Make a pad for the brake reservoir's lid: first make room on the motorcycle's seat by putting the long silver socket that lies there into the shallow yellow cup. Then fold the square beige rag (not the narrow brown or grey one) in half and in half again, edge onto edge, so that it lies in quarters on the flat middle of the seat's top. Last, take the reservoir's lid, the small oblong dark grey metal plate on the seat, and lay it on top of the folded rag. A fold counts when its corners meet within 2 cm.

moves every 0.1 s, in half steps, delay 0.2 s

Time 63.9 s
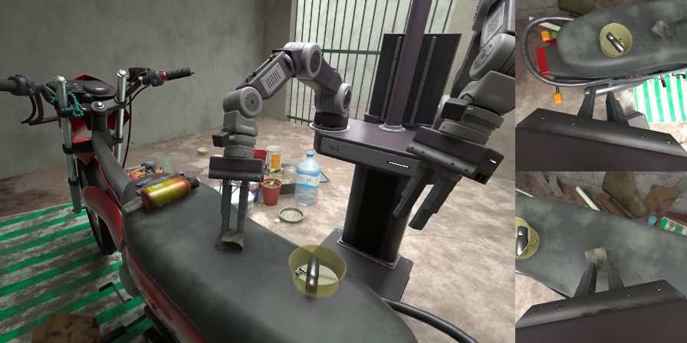C526 R488589365494588453402503518021e529510446 L565567346464592487465500594023e621481406

R500502503499514496500
hold
hold
R500498500500500500500
hold
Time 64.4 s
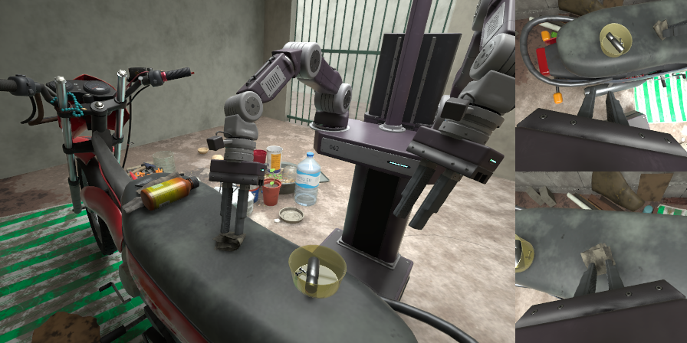C526 R488591366493588453406510532021e529509446 L565567346464592487465500594023e621481406

hold
R500502503497500494500
R500502503496500487500
R500502503496500490500
R501502501
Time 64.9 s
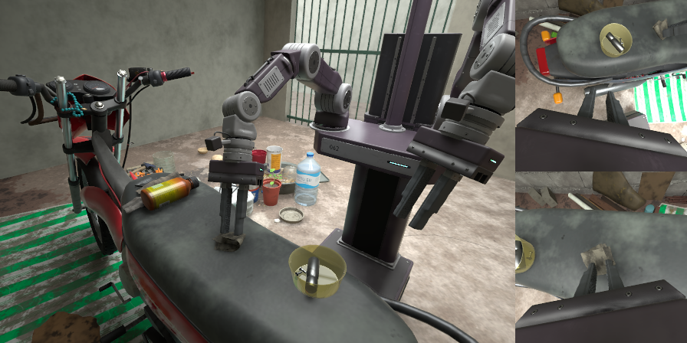C526 R488591366496587452407514533021e527511446 L566567346464592487465500594023e621481406

R501500501502498509500
R503498500508494517500
R504498499505486517500
R503496497501478513500
R501496499501474507500
